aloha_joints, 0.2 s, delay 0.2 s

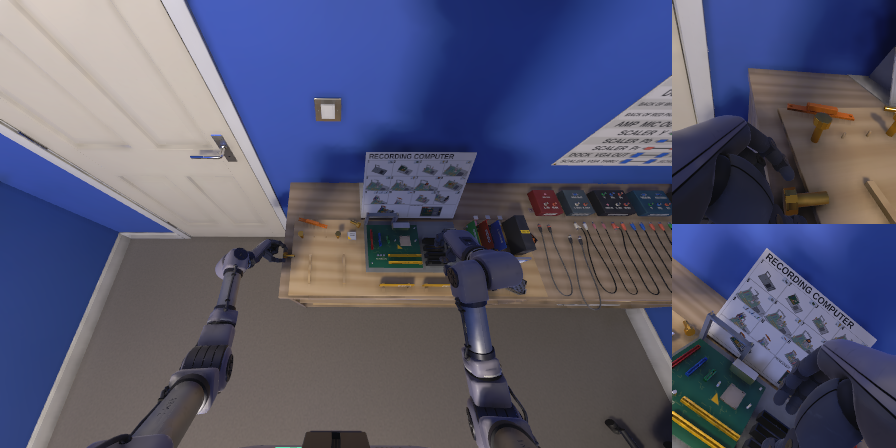R joints -7 19 124 14 -78 9, 433 -331 247, 0 0 -100, 100 2 0, 32, tips 15 23 124, 23 70 125, 5 70 126, -13 70 122, -33 70 109. L joints 10 11 64 60 -50 -11, 486 220 27, -9 -68 -73, -99 -2 14, 20, tips 15 -22 125, 23 -71 126, 5 -44 74, -11 -40 66, -27 -38 60. Torso joints 776. Base. Head 0 66. Camera 220 0 926, 41 0 -91, 0 -100 0
[0.173, 0.196, 1.114, 1.045, -0.881, -0.185, 0.21, 0.015, -0.022, 0.125, 0.023, -0.071, 0.126, 0.005, -0.044, 0.074, -0.011, -0.040, 0.066, -0.027, -0.038, 0.060, -0.121, 0.323, 2.161, 0.243, -1.368, 0.165, 0.33, 0.015, 0.023, 0.124, 0.023, 0.070, 0.125, 0.005, 0.070, 0.126, -0.013, 0.070, 0.122, -0.033, 0.070, 0.109, 0.776, 0.000, 0.000, 0.000, 0.002, 1.148]

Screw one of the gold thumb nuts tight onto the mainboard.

[0.195, 0.191, 1.049, 1.069, -0.858, -0.235, 0.22, 0.015, -0.022, 0.125, 0.023, -0.071, 0.126, 0.005, -0.043, 0.074, -0.011, -0.040, 0.067, -0.027, -0.038, 0.059, -0.121, 0.323, 2.161, 0.244, -1.369, 0.165, 0.33, 0.015, 0.023, 0.124, 0.023, 0.070, 0.125, 0.005, 0.071, 0.125, -0.013, 0.070, 0.122, -0.033, 0.070, 0.109, 0.776, 0.000, 0.000, 0.000, 0.002, 1.148]
